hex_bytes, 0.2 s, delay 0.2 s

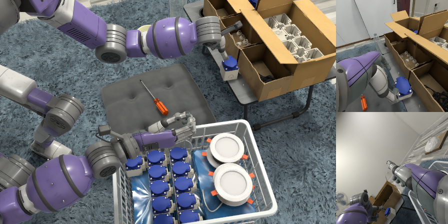R -11 658 476, 41 0 91, 91 0 -41, 0, tips 65 96 79, 23 80 105, 5 84 111, -13 78 106. L 157 781 804, 41 91 1, 22 -9 -97, 39, tips 14 -10 117, 15 -84 117, 6 -43 74, -10 -40 66. Camera 1166, -4 82 58, 100 4 0

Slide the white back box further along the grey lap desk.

800800800800800800FFF8008008008008008008008008008008008007948077FF8219C8858927800800800800800800800800800800800800
